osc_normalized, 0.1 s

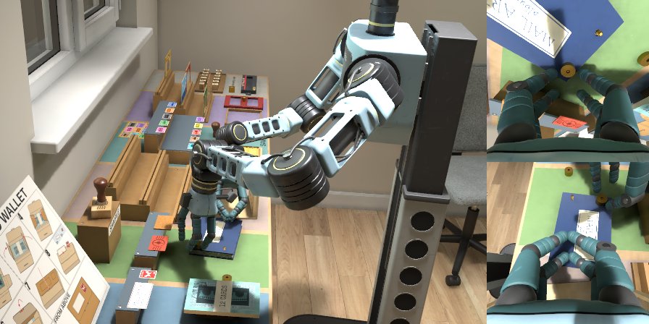R 372 130 44, -11 70 -71, 99 16 0, 0, tips 18 -6 130, 19 7 130, -19 8 130, -19 -5 130. L 439 256 41, 14 10 -98, -58 81 0, 28, tips 19 22 131, 19 -23 131, -19 -23 131, -19 22 131. Base. Camera 207 1393 795, 10 -90 -42, -99 -13 6

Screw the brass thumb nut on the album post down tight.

[0.000, 0.000, 0.000, 0.000, 0.000, 0.000, 1.00, 0.000, 0.000, 0.000, 0.000, 0.000, 0.000, 0.000, 0.000, 0.000, 0.000, 0.000, 0.000, -0.003, -0.002, -0.004, 0.000, 0.000, 0.000, 0.49, 0.000, 0.000, 0.000, 0.000, 0.000, 0.000, 0.000, 0.000, 0.000, 0.000, 0.000, 0.000, 0.000, 0.000, 0.000]
